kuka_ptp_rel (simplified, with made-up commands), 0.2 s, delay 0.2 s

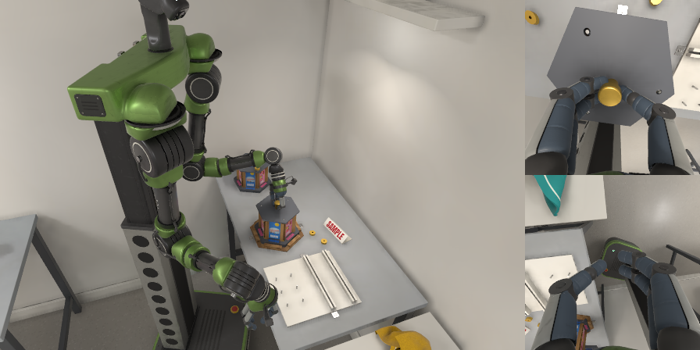R joints 37 -14 126 30 -95 125, 342 -369 1057, -10 -4 -99, -90 -42 11, 16, tips 0 -17 145, 12 16 146, -12 16 147. L joints 6 -18 123 34 -90 115, 367 197 1023, -1 6 -100, 45 -89 -6, 11, tips 0 14 144, 12 -14 146, -12 -13 145. Torso joints 822. Base. Camera 400 -908 2020, -7 80 -60, 100 10 1

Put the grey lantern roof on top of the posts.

R: GRIP(16.1)
L: PTP_REL {A1 -0.02, A2 -0.05, A3 -0.55, A4 0.01, A5 0.50, A6 -0.32}
L: GRIP(0.0)
